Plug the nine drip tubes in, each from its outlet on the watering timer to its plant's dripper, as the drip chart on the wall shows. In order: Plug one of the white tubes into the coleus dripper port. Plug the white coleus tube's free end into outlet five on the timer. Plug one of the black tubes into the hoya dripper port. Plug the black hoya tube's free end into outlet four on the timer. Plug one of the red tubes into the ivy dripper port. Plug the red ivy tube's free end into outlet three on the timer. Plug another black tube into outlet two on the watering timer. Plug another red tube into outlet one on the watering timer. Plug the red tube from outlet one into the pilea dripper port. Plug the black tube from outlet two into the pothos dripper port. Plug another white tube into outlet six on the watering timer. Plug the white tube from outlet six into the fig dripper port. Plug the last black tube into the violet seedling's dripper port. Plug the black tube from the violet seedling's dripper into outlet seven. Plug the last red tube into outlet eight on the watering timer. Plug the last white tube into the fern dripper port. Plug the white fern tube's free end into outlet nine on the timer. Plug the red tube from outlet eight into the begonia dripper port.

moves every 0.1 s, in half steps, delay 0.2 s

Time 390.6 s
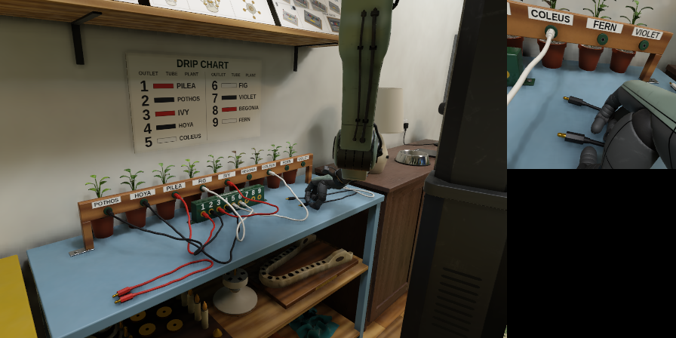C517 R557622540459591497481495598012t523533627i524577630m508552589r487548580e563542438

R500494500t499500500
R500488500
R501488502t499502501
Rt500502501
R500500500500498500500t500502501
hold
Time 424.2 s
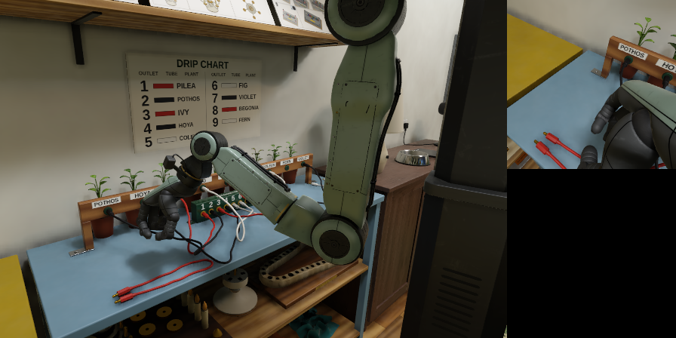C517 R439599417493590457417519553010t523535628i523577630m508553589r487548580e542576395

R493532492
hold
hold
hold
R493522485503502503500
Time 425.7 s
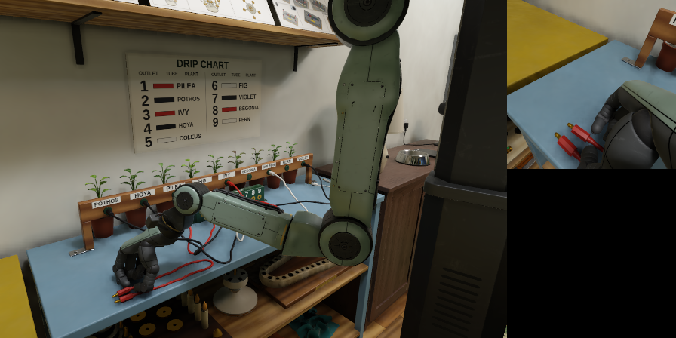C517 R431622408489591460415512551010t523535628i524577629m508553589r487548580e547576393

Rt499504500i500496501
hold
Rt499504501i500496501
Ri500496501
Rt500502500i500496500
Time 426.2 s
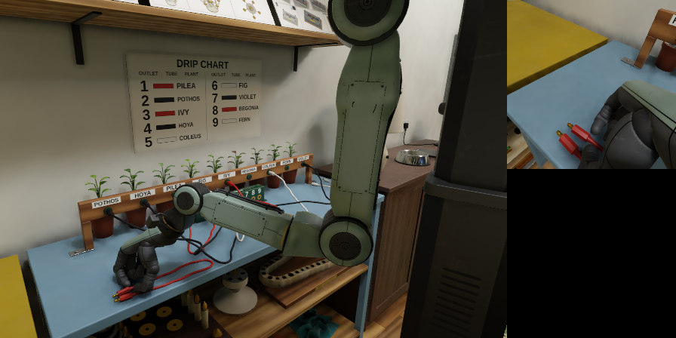C517 R431622408489591460415512551005t522538628i524573630m508553589r487548580e547576393

Ri500495501
Rt500503499i500495500
Rt500504500i500496500
Rt500504500i500501500
Rt500505500i500501500
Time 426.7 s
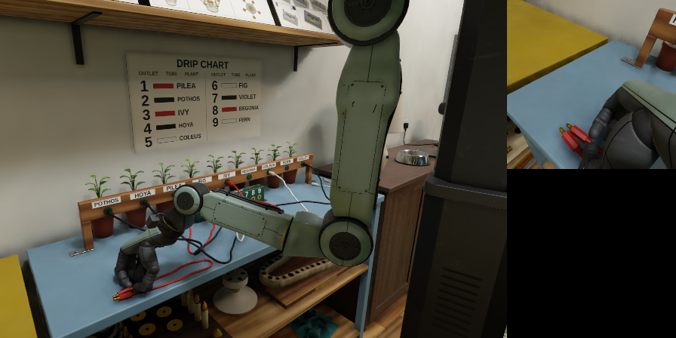C517 R431622408489591460415512551000t522541629i525567631m508553589r487548580e547576393

Rt500503498i500497498
Rt501509495i502489495m500500497r500500497
Rt502516491i503483491m500500496r500500496
Rt502517491i503483490
Rt502517491i503484490m500500496r500500496
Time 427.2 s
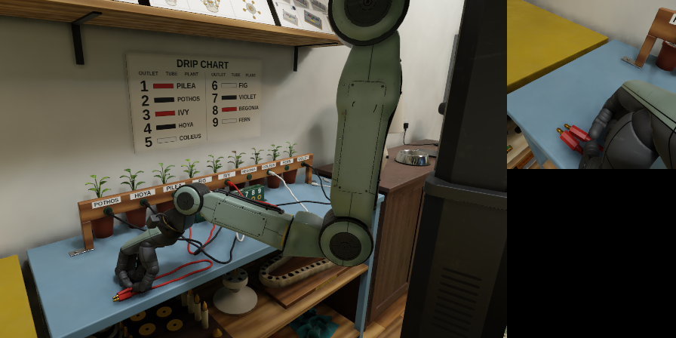C517 R431622408489591460415512551000t523544628i525565630m508553588r487548578e547576393

Rt502518490i502483489m500500496
Rm500500496r500500497
Ri503483489m500500496r500501497
Rm500500496r500501497
R498502501
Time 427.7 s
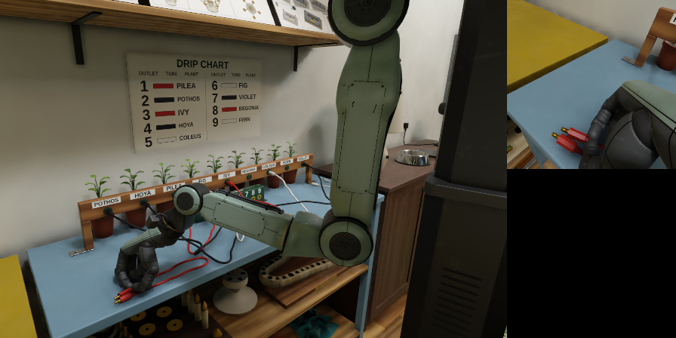C517 R431622408489591460415512551000t523544628i526564630m508553581r487548573e547576393

R493498504t502519490m500501497r500501497
R486496509
R481498512t502517491i503484490m500501498r500501498
R479498513t502513493i503487492m500501498r500501498
R477498514t501509496i502491495m500501498
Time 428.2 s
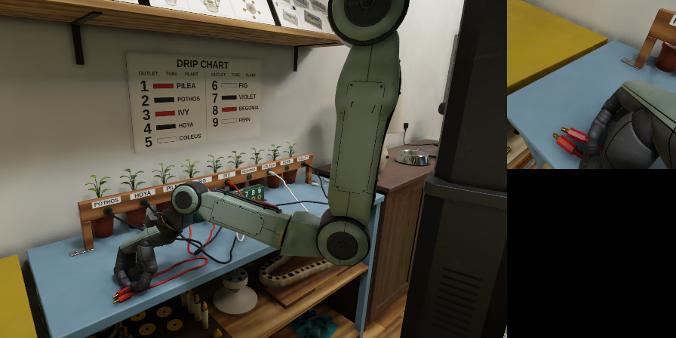C517 R429622409489591460415512551000t522545629i525564631m508554577r487550569e544576394

R479500513i502491495r500502499
R488500508
R497500503m500500501r500501500
hold
hold
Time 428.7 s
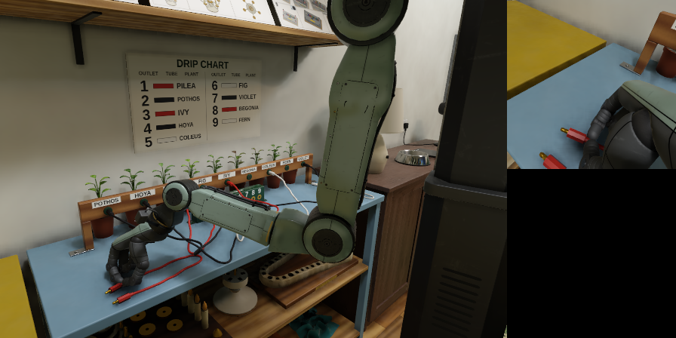C517 R424622412489591459415513550000t522545629i525564631m508555575r487552567e540576396

R500500500t501507496i501493496m500499501r500499501
Rt500501498i500501498m500499506r500498505
Rt500493501i499509499m500499508r500498507
Rt500491500i498512500m500497510r500496509
Rt500491501i498511501m499499509r500498508
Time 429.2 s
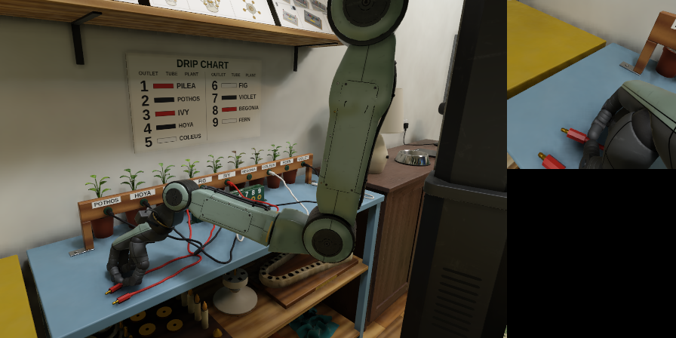C517 R424622412489591460415512551000t522545629i525565631m508554577r487551568e540576396

Rt500495500r500499506
Ri500502500
hold
hold
hold
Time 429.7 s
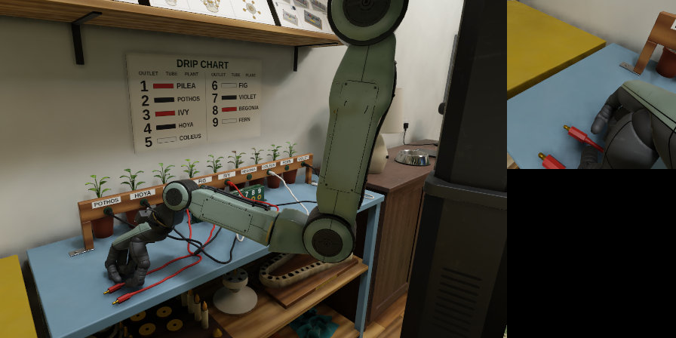C517 R424622412489591460415512551010t522535629i524577631m508552589r487548580e540576396

R497500497501492504500t500498500i499503500
R493500492502482506500
R492500488502476508500
R491500486503472510500
R489500487503472510500
R490500489503472510500i500499500
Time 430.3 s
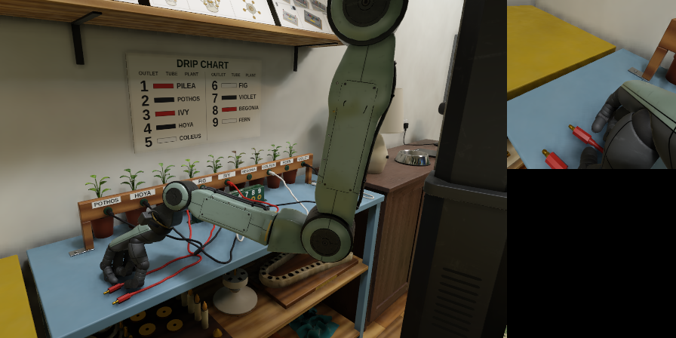C517 R423622410491591460408507538014t522534629i523580631m507552589r487548580e539576396

R493504492501478508500
R498508494500486506500
R499504496
hold
hold
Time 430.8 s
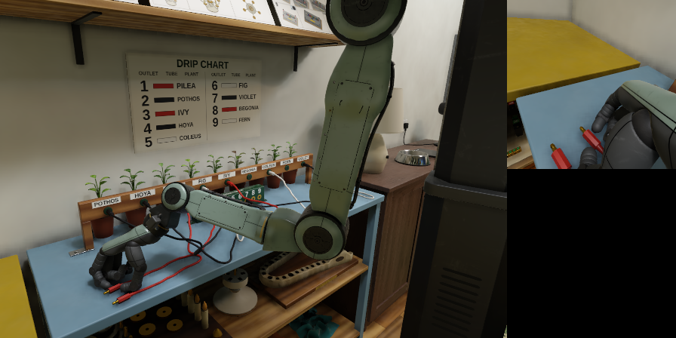C517 R421622408492591460402499519013t523533628i523579631m507552589r487548580e536576398

hold
Rt500503500i501496500
Rt500505500i501495500
hold
Ri500495500
Ri500495500
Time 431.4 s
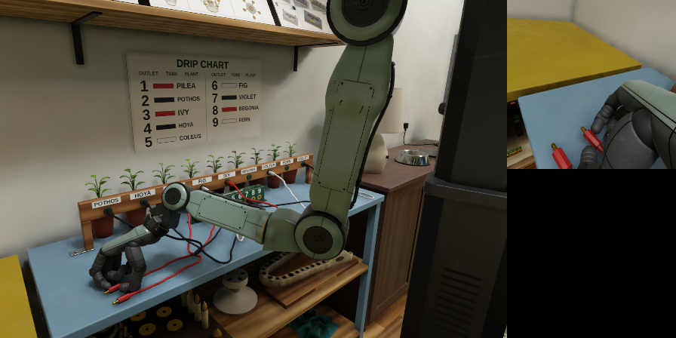C517 R421622407492591460402500519009t523536628i524576631m507552589r487548580e536576398

Ri500495500
Rt499500499i500497498
Rt500508496i501492495m500500497r500500497
Rt501515493i503486492m501500496r500500496
Rt502516493i503486492
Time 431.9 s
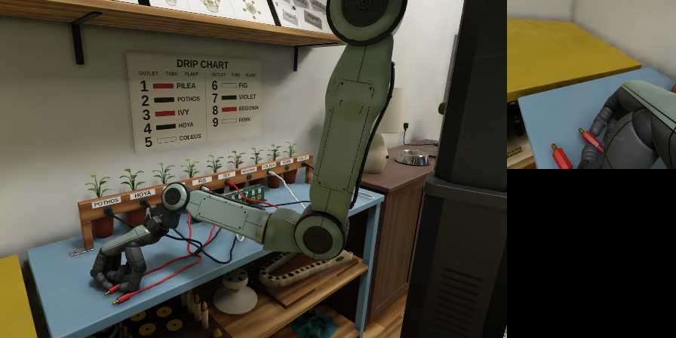C517 R421622407492591460402500519005t523538628i524571630m507552589r487548580e536576397

Rt501512496i502489495m500500496r500500496
Rt502507499i501492498m500500496
Rt501504499i500494498m500500496r500500497
Rt502505498i501493497m500500496r500501497
Rt502508497i502491495m500500496r500501497
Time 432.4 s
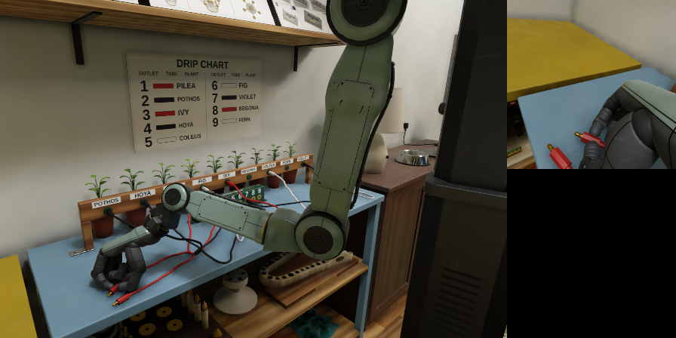C517 R421623407492591460402499519000t522542627i525568630m508552582r487549573e536576397

Rt502511496i502489494r500501497
R500490500t502512495i502488493m500501497r500501497
R500472500t503514494i503486492
R497448503497506499500t503511495i503488493m500501498r500501498
R492426509491514499500t502507498i501492496m500501498r500501498
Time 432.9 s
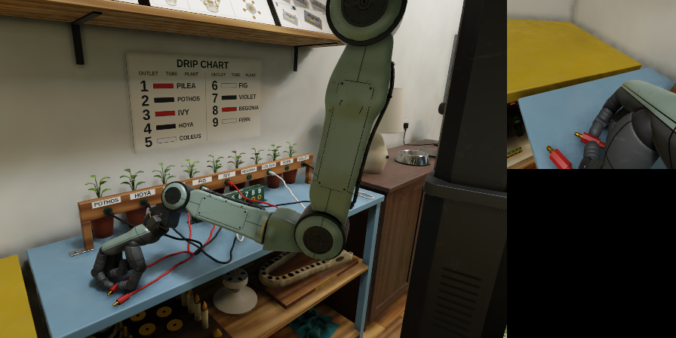C517 R421620407492591460402500519000t522542627i525568630m508553577r487550569e536576397

R489412512487520498500t502506497i497493496
R488402514485526499500t503508496i499491495r500501499
R486396515483530499500t503511495i501490494
R486396515482530502500t503513494i502488493
R486398515482530502500t503514493i502487492
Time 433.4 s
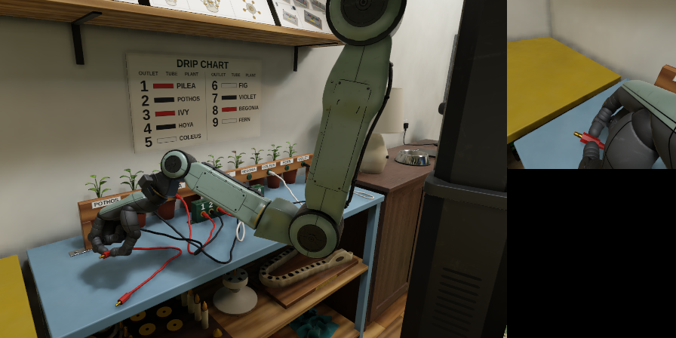C517 R418595410483586452408504539000t522542627i525568630m508554575r487552567e533575399

R487398513482530502500t503515492i502486491
R485396513484530503500
R486398515485532505500t503517492i501483490
R493402519485532505500t504518491i495484491
R502404525485532507500
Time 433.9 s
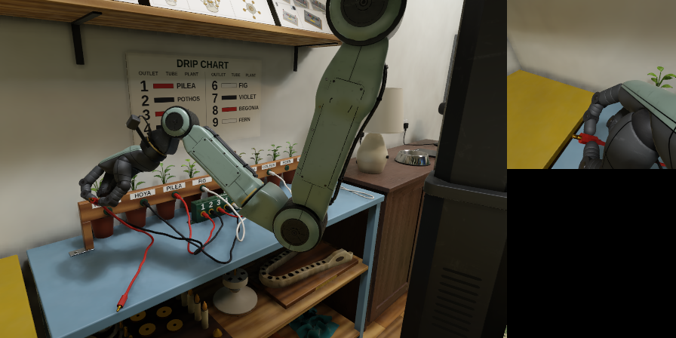C517 R414566414464576446424509564000t521542628i533565629m508554575r487552567e524573402

R515416539487532506500
R532430553491534505500
R548454564495530504500
R559474571496526501500
R561490573497522499500
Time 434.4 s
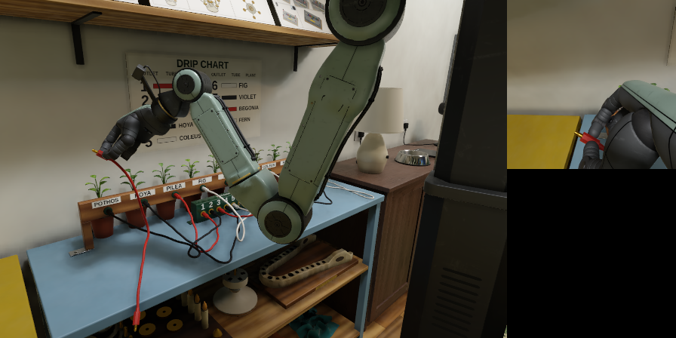C517 R418545425445569452445513582000t522542628i525567631m508554575r487552567e518572406

R563500572501520497500t505518491i503484490
R566504573503518497500
R567506571501518497500
R567506571501518497500
R566506573501518497500
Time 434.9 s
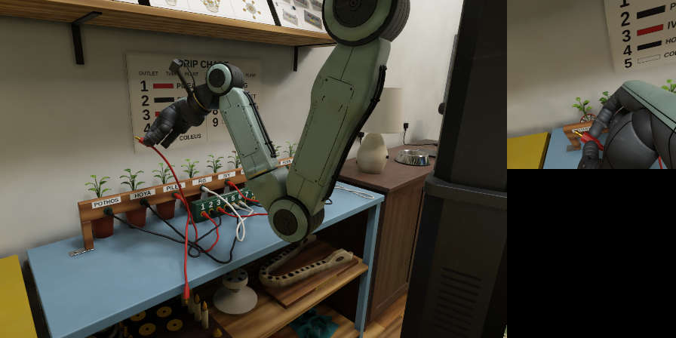C517 R435543445437568464463514592000t523542628i525567630m508554575r487552567e525573409

R566504573501518497500
R566506573501520497500
R565506572501520497500
R565504572501518497500
R565504572501518497500
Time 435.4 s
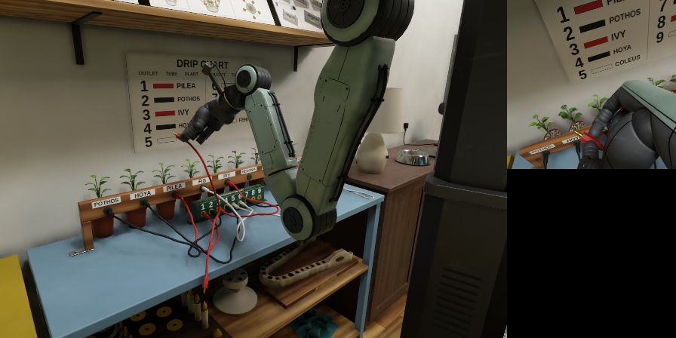C517 R453544466432569476480515597000t523542628i525567630m508554575r487552567e531574411

R563504572501518496500
R564504574501520496500
R566504573501520497500
R565506572501520497500
R565504572501520497500
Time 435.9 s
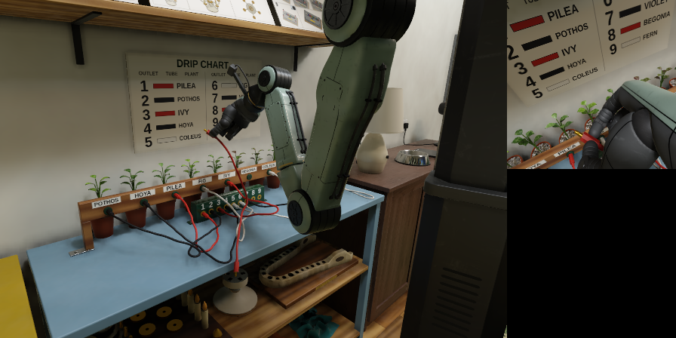C517 R473545489430570489500515599000t523542628i525567630m508554575r487552567e536573418

R563502572501520497500
R563504572501520497500
R559504565501518497500
R551502555501514497500
R536502541501512497500
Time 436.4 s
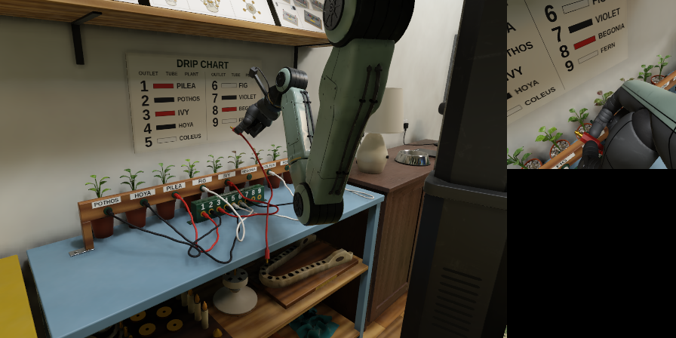C517 R490546509430571502518515597000t523542628i525567630m508554575r487552567e540571425

R524502528501510497500
R513502515t504516492i503486492
Rt504512495i502490495
Rt503508497i501493497
hold
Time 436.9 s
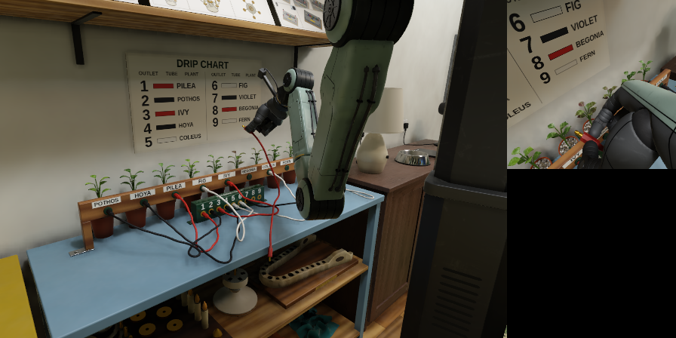C517 R497546516431572507524514596000t524542628i525567631m508554575r487552567e541570427

Rt502509496
hold
hold
hold
R503500501500502500500
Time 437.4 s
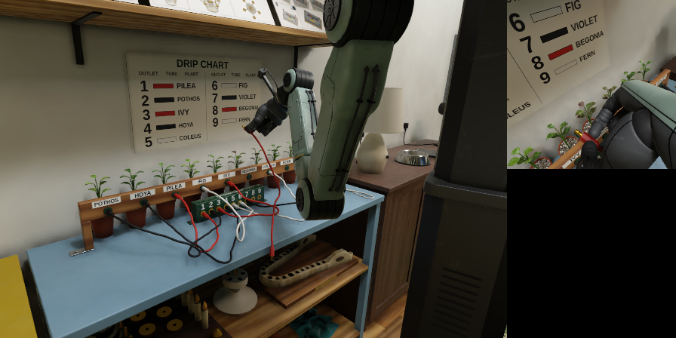C517 R497546516431572507524514596000t525541629i524567631m508554575r487552567e541570427

R517500501497510499500
R534502502497520497500
R549506503496526495500
R556508503494532494500t502510495i502492495m500500501
R558506504494534494500t502512494i502490494r500500501
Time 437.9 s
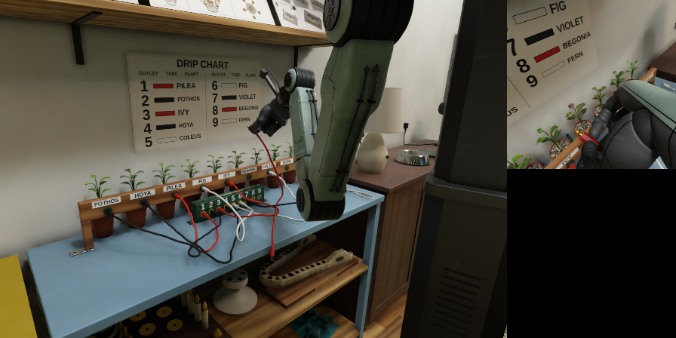C517 R502547516433573513534515593000t525541629i524567631m508554575r487552567e541571426

R559506506494534496500t502514493i502489493
R558508504492532496500t502516492i502487492
R554508504494530496500t503517491i503486491
R539504504494524496500t503519490i504484490
R526502502497516497500
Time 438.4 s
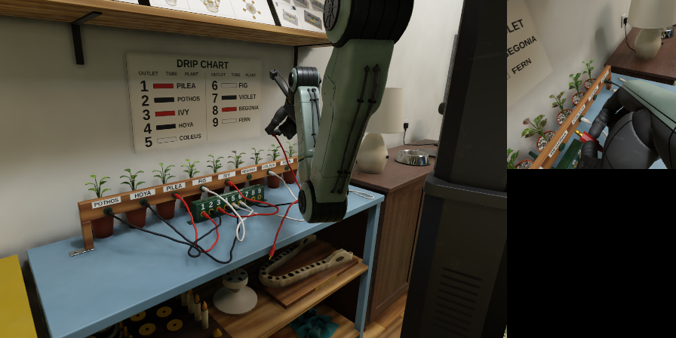C517 R520549519443577529564518575000t524542629i525567631m508554576r487552568e542571425

R513502500497508499500t503520490i504483490
Rt503516492i503486492m500500499r500500499
Rt502512494i502490495m500500498
Rt502509496i502492496m500500499
hold
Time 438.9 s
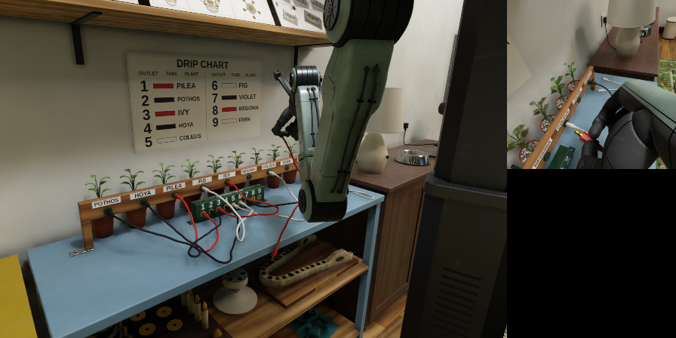C517 R524550519446578532569519569000t524542629i525567631m508554575r487552567e542571426

hold
hold
hold
hold
hold
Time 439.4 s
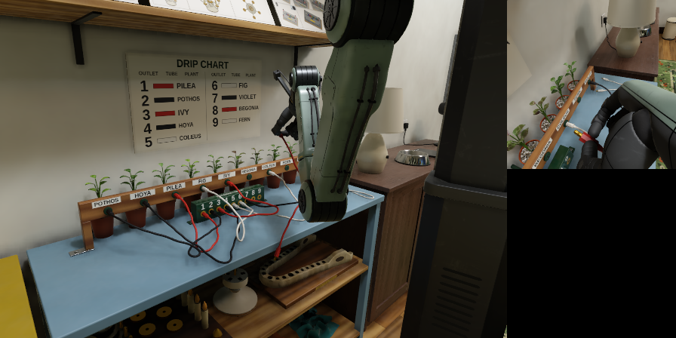C517 R524550519446578532569519569000t524542629i525567631m508554575r487552567e542571426

hold
hold
hold
hold
hold
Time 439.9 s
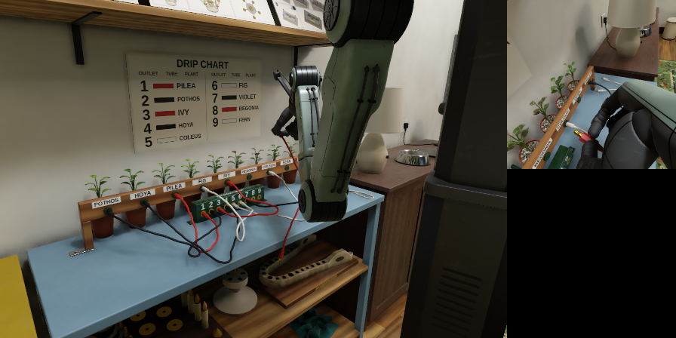C517 R524550519446578532569519569000t524542629i525567631m508554575r487552567e542571426

hold
hold
hold
hold
hold
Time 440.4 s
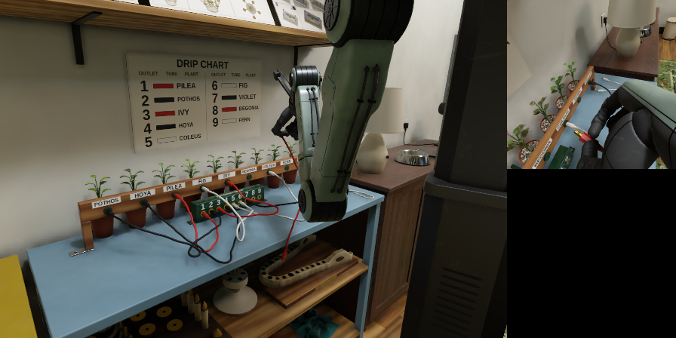C517 R524550519446578532569519569000t524542629i525567631m508554575r487552567e542571426

hold
hold
hold
hold
hold
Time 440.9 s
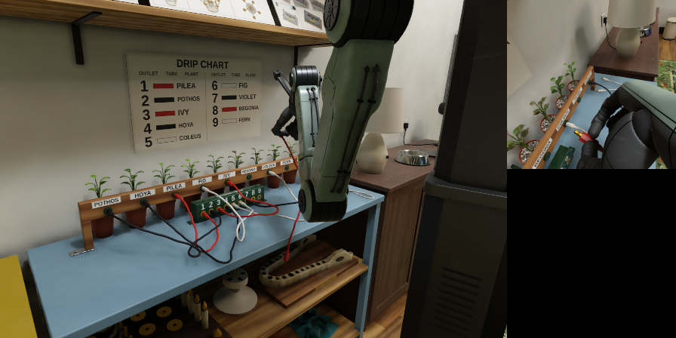C517 R524550519446578532569519569000t524542629i525567631m508554575r487552567e542571426

hold
hold
hold
hold
hold
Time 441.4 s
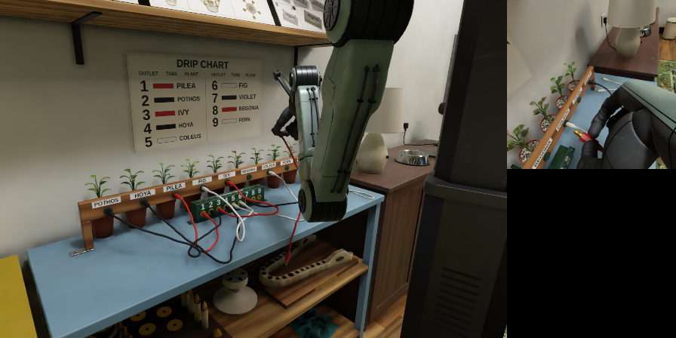C517 R524550519446578532569519570000t524542629i525567631m508554575r487552567e542571426

hold
hold
hold
hold
hold
